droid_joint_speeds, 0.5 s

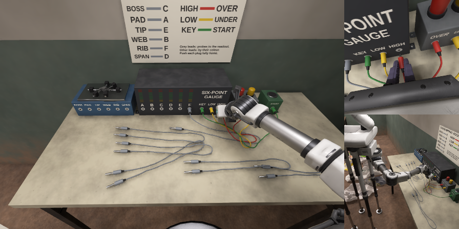R joints 62 92 -96 110 -116 48 38, 846 -10 854, 63 22 -74, 35 -94 2, 13. Torso joints 575. Base. Head 20 44. Camera 248 28 1371, 68 24 -69, 34 -94 0

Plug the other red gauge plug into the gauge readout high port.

[-0.09, 0.04, -0.01, -0.09, 0.03, -0.01, 0.02, 1.00, -0.006, 0.000, 0.000, 0.000, 0.00, 0.00]
